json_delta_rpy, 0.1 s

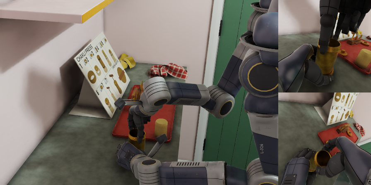R 433 55 908, 0 1 -100, 63 -78 0, 50, tips 17 13 125, 23 77 125, 6 78 125, -10 43 56, -22 42 51. L 429 51 826, 1 -79 -61, -96 17 -24, 58, tips 15 -10 124, 22 -82 126, 4 -84 125, -12 -83 121, -28 -80 109. Base. Camera 121 926 1511, 30 -85 -44, -94 -35 3

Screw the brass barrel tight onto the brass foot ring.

{"right": {"position": {"x": 0.6, "y": -0.6, "z": 0.1}, "rotation": {"roll": 0.0, "pitch": 0.2, "yaw": -5.4}, "grip": 0.36}, "left": {"grip": 0.44}}
